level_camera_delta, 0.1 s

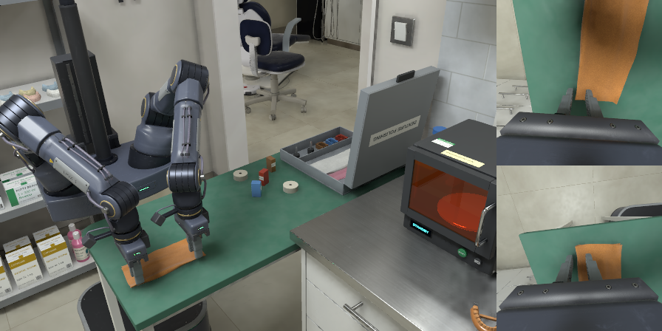R -327 771 868, 0 100 0, -54 -1 84, 24. L -189 771 955, 0 100 1, -54 -1 84, 24. Base. Camera 804, -3 48 88, 100 6 0

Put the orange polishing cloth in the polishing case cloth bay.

R501512499499500500500 L500512498499501500500 B500500500
